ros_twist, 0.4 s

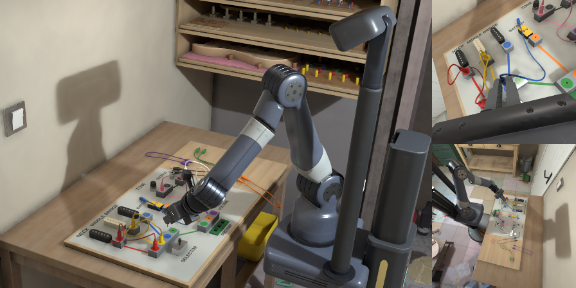R 430 243 108, 67 -24 -71, -33 -94 0, 10. Base. Camera -272 1505 1035, 37 -82 -43, -90 -43 5

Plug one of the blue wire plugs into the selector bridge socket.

twist: {linear: {x: 0.001, y: 0.000, z: -0.044}, angular: {x: 0.00, y: 0.00, z: 0.00}}
gripper: {position: 0.000}
cmd_vel: {linear: {x: 0.000, y: 0.000}, angular: {z: 0.000}}
